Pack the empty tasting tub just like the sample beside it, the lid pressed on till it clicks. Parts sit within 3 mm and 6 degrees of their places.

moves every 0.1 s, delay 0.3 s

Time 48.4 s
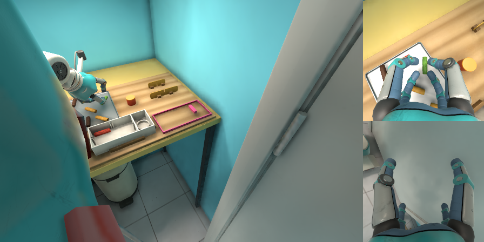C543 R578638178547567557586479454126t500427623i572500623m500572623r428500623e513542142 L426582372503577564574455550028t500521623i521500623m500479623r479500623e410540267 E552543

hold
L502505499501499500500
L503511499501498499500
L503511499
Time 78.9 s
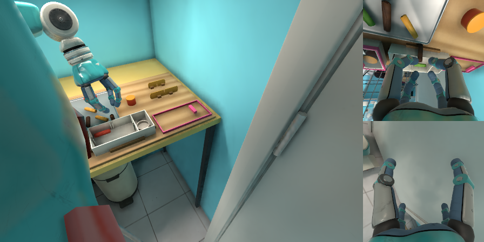C543 R578638178547567557586479454126t500427623i572500623m500572623r428500623e513542142 L446574345530591472510526596032t500522623i523500623m500477623r478500623e380505309 E552543

L498503499
hold
L500500501
hold
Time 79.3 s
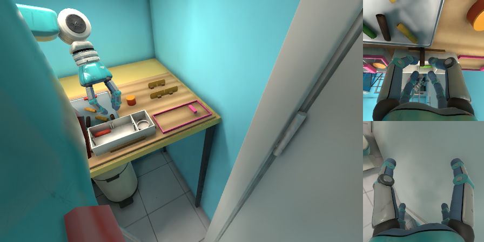C543 R578638178547567557586479454126t500427623i572500623m500572623r428500623e513542142 L445577346526589463522532592032t500522623i523500623m500477623r478500623e385506316 E552543

hold
hold
L500505498500503500500
L500510497500506500500
L500511498
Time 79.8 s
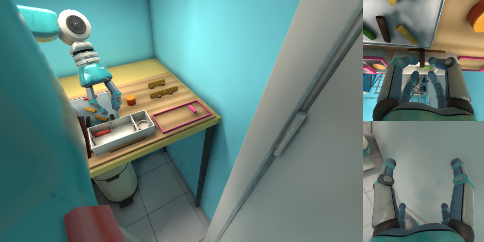C543 R578638178547567557586479454126t500427623i572500623m500572623r428500623e513542142 L445577346526589463522532592032t500522623i523500623m500477623r478500623e385506316 E552543

L500508500500502500500
L500505500
L500503500
hold
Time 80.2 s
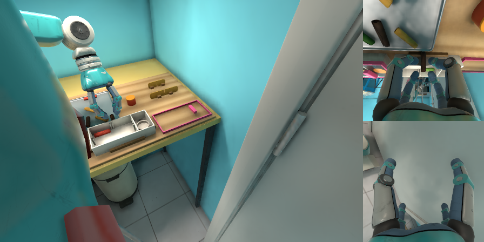C543 R578638178547567557586479454126t500427623i572500623m500572623r428500623e513542142 L445581345524589462527532591032t500522623i523500623m500477623r478500623e386507316 E552543

hold
Lt500496500i496500500m500504500r504500500
Lt500495500i495500500m500505500r505500500
Lt500495500i495500500m500505500r505500500
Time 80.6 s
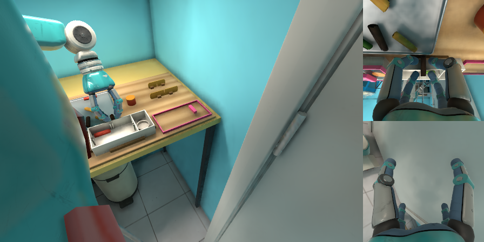C543 R578638178547567557586479454126t500427623i572500623m500572623r428500623e513542142 L445582345523589462527532591032t500522623i523500623m500477623r478500623e387508316 E552543

Lt500495500i495500500m500505500r505500500
Lt500498499i497500499m500503499r503500499
Lt500496497i493500496m500508496r507500496
Lt500496498m500508496r508500496
Lt500496498i494500497m500509496r508500496
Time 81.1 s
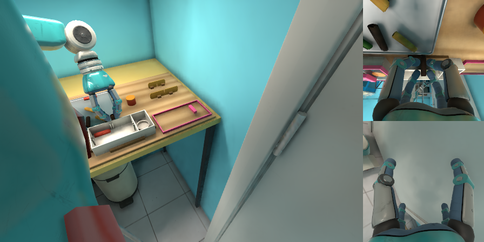C543 R578638178547567557586479454126t500427623i572500623m500572623r428500623e513542142 L445582345523589462527532591022t500517623i518500623m500482624r482500623e387508316 E552543

Li496500499m500508497r507500497
Li498500500
Lt500499500
hold
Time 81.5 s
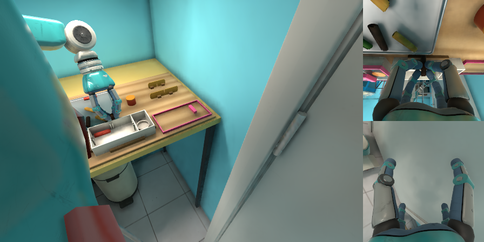C543 R578638178547567557586479454126t500427623i572500623m500572623r428500623e513542142 L445582345523589462527532591015t500512621i511500620m500484622r485500622e387508316 E552543

L500495500r506500498
L500491500
L500485499
L500481499500498501500
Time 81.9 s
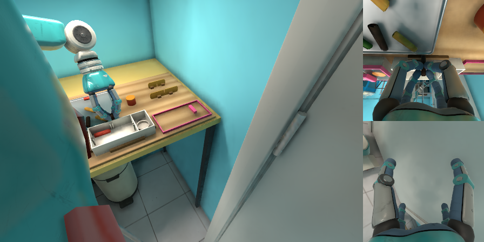C543 R578638178547567557586479454126t500427623i572500623m500572623r428500623e513542142 L445582345523589462527532591012t500511620i510500620m500485622r486500622e387508316 E552543

L501483498501491505500
L503488497503482510500
L504490495506471516500
L505491493508461519500e494498492
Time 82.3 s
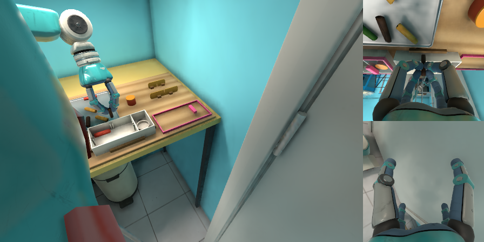C543 R578638178547567557586479454126t500427623i572500623m500572623r428500623e513542142 L445576345523590463524532592012t500511620i509500620m500485622r486500622e385505317 E552543

L506494492510456518500e497507488
L506497492512453516500e501516486
L506500493514453512500e504523483
L507502493516452509500e509530480
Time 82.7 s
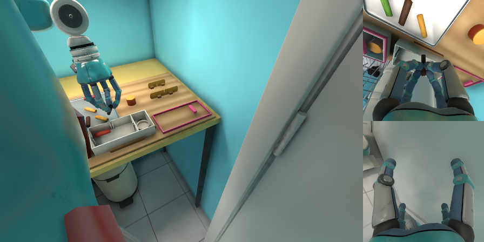C543 R578638178547567557586479454126t500427623i572500623m500572623r428500623e513542142 L446572344513597481473522594012t500511620i509500620m500485622r486500622e382502314 E552543

L506504493518452506500e513535475
L506506493519453503500e518538470
L505508494519457500500e520537467
L504508495518465499500
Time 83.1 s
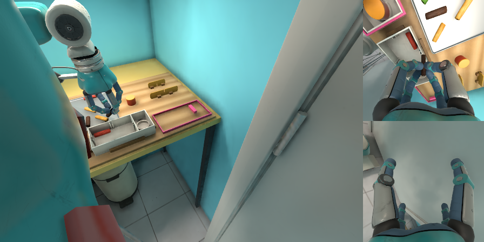C543 R578638178547567557586479454126t500427623i572500623m500572623r428500623e513542142 L449573341500600509418495556012t500511620i509500620m500485622r486500622e383512307 E552543

L503508497511479499500
L502506498504492500500
L501505500
L501504500
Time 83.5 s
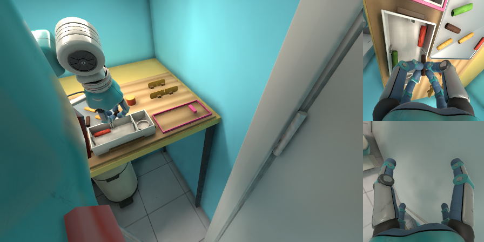C543 R578638178547567557586479454126t500427623i572500623m500572623r428500623e513542142 L451576339488594531401487500012t500510620i509500620m500485622r486500622e391526294 E552543

hold
hold
hold
L501506501500502501500
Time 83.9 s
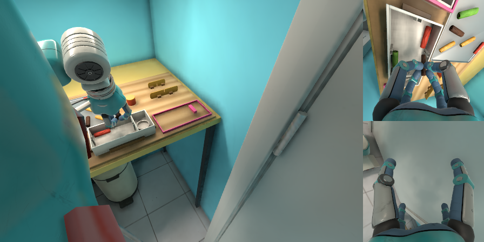C543 R578638178547567557586479454126t500427623i572500623m500572623r428500623e513542142 L452578339486594532401487497012t500510620i509500620m500485622r486500622e393529292 E552543

L503513502501504502500
L502512502501503502500
L501507501
L500503500
hold
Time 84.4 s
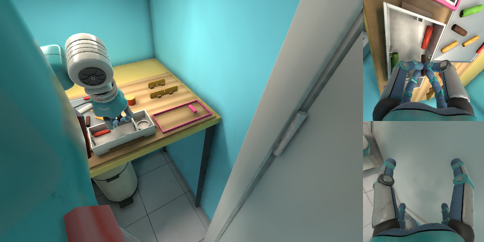C543 R578638178547567557586479454126t500427623i572500623m500572623r428500623e513542142 L452581339486593533401485499012t500510620i509500620m500485622r486500622e394529293 E552543

Lt500503501i503500501m500504498r502500499
Lt500507502i508500503m500498500r497500501
Lt500510502i511500503m500494500r493500501
L500500500t500508502m500494501r492500502
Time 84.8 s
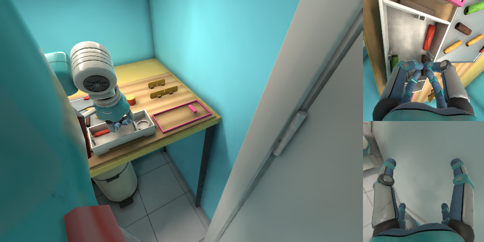C543 R578638178547567557586479454126t500427623i572500623m500572623r428500623e513542142 L453583340486593534401485500012t500510620i509500620m500485622r486500622e394529293 E552543

L500500500m500495501r492500502
Li503500501m500498501r493500502
L500500500t500502501r493500502
L500500499t500502501r493500502
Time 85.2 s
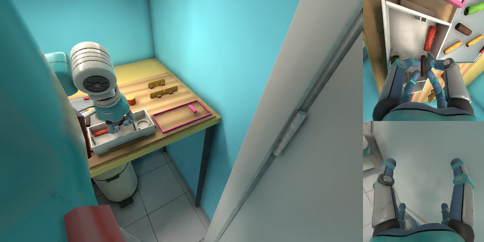C543 R578638178547567557586479454126t500427623i572500623m500572623r428500623e513542142 L452583339486593534401485500025t500519622i518500622m500480623r483500622e394529293 E552543

Lr493500502
L500499500t500502500r493500502
Lt500501500
Lt500500499
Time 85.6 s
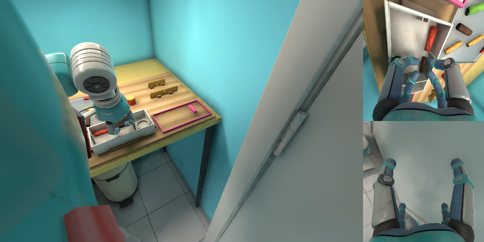C543 R578638178547567557586479454126t500427623i572500623m500572623r428500623e513542142 L453583339486593534401485500029t500520623i521500623m500478624r480500622e394529292 E552543

Lt500499500
hold
Lr495500502
hold
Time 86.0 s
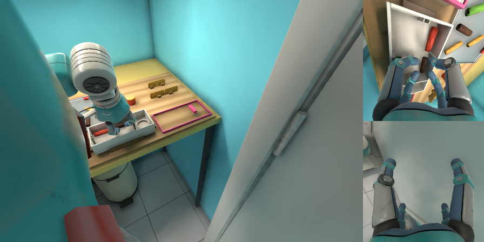C543 R578638178547567557586479454126t500427623i572500623m500572623r428500623e513542142 L453583339486593534401485500030t500521623i521500623m500478624r478500623e394529292 E552543

L500499501
L500494501r495500502
L499488501499498500500
L494486501495490501500r498500501
L487487502491479502500r503500499
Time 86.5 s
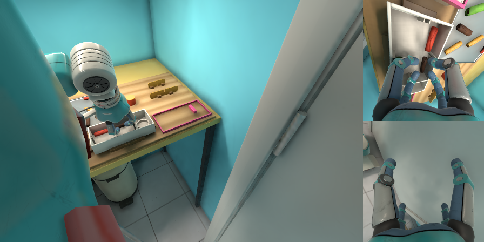C543 R578638178547567557586479454126t500427623i572500623m500572623r428500623e513542142 L453583339486593534401485500029t500521623i521500623m500478624r478500623e394529292 E552543

L479488504486466501500r504500499
L473490505482457500500r504500499e518511504
L470492505480453497500e503497515
L468495506479452494500e487484519
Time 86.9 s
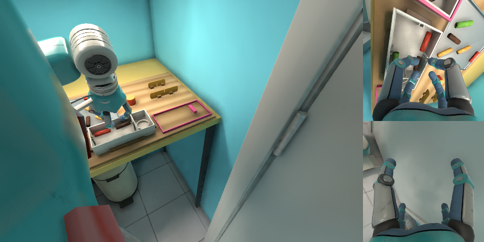C543 R578638178547567557586479454126t500427623i572500623m500572623r428500623e513542142 L449578339478595521404482480029t500521623i521500623m500478624r476500624e396531294 E552543

L466498506480452491500e475477513
L466500505482452488500e470473504
L466502504484453484500e466469496
L466505504487455482500e471474487
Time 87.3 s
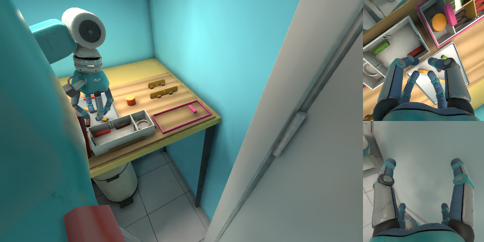C543 R578638178547567557586479454126t500427623i572500623m500572623r428500623e513542142 L436576340484596478435473429029t500521623i521500623m500478624r478500624e397531298 E552543

L468508504491460483500e484490479
L472511503495468486500
L480511501498482492500
L487509500
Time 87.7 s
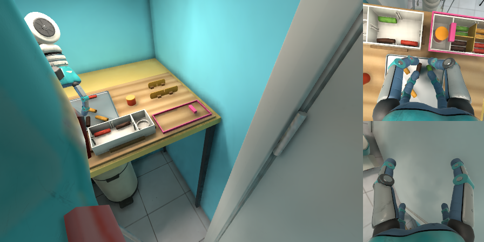C543 R578638178547567557586479454126t500427623i572500623m500572623r428500623e513542142 L422578342528587460486463408029t500521623i521500623m500478624r479500624e385519297 E552543

L494505501
L498503501
L499501500
hold
